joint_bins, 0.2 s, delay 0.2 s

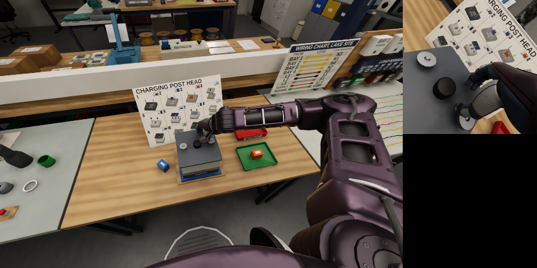R joints 84 50 -106 118 42 -54 67, 485 -110 162, 0 0 -100, 94 34 0, 36, tips 17 17 105, 20 66 106, 5 66 105, -9 34 55, -18 33 50. Torso joints 735. Base. Head -13 52. Camera 125 -18 650, 61 -14 -78, -22 -98 0

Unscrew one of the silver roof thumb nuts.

126 137 127 137 123 128 128 140 127 128 128 128 128 128 128 128 128 128 128 128 128 128 128 128 128 128 128 128 128
